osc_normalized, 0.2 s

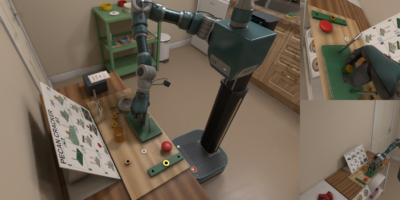R 494 1 55, 2 1 -100, 63 78 2, 32, tips 15 23 124, 24 71 125, 7 71 125, -10 40 66, -21 39 60. Base. Camera 728 528 746, -32 -64 -70, -90 44 2

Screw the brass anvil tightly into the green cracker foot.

[0.000, 0.000, 0.000, 0.000, 0.000, 0.000, 0.47, -0.001, 0.025, 0.000, -0.003, -0.034, 0.001, 0.000, -0.031, 0.000, 0.000, 0.000, 0.000, 0.000, 0.000, 0.000, 0.000, 0.000, 0.000]
